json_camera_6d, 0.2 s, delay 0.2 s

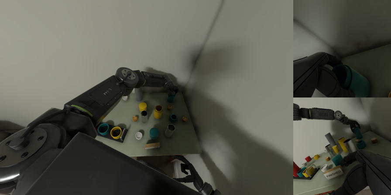R 137 338 467, -92 5 40, 22 -76 61, 76, tips 13 -5 104, 20 84 105, 5 84 105, -8 34 56, -18 33 50. L 205 -28 779, 0 62 79, -82 44 -35, 52, tips 13 -7 104, 20 -71 105, 5 -72 105, -8 -34 54, -18 -33 48. Base. Head 23 52. Camera 678, 0 -62 -78
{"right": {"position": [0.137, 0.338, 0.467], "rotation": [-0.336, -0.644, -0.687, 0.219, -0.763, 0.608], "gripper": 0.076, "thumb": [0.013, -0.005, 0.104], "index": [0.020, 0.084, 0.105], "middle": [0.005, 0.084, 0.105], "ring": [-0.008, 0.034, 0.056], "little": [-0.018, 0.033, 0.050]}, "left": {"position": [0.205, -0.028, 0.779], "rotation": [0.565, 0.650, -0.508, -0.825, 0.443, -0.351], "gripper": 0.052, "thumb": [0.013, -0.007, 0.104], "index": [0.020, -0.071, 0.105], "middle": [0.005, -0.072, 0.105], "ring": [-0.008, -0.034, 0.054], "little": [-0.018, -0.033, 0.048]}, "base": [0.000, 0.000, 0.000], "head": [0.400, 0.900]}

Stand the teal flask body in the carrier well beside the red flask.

{"right": {"position": [0.138, 0.338, 0.467], "rotation": [-0.337, -0.644, -0.687, 0.219, -0.763, 0.608], "gripper": 0.076, "thumb": [0.013, -0.006, 0.104], "index": [0.020, 0.084, 0.105], "middle": [0.005, 0.084, 0.105], "ring": [-0.008, 0.034, 0.056], "little": [-0.018, 0.033, 0.049]}, "left": {"position": [0.193, -0.036, 0.764], "rotation": [0.565, 0.650, -0.508, -0.825, 0.443, -0.351], "gripper": 0.037, "thumb": [0.014, -0.031, 0.101], "index": [0.019, -0.057, 0.104], "middle": [0.005, -0.060, 0.103], "ring": [-0.008, -0.034, 0.051], "little": [-0.017, -0.033, 0.045]}, "base": [0.000, 0.000, 0.000], "head": [0.400, 0.900]}
